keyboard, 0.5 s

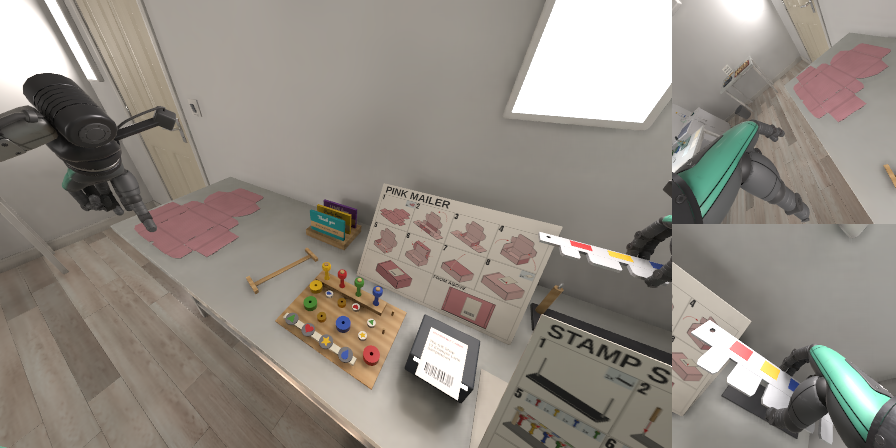R 542 300 284, -1 100 1, 52 0 85, 54, tips 16 11 124, 23 80 125, 6 80 125, -10 43 56, -22 42 51. L -388 241 367, 0 100 1, 84 1 -55, 96, tips 15 12 123, 24 -106 124, 6 -107 125, -10 -40 66, -21 -39 59. Base. Head 9 31. Camera 568, -1 58 81, 100 1 0

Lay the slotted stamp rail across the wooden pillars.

R> d86 f41 w2 x15
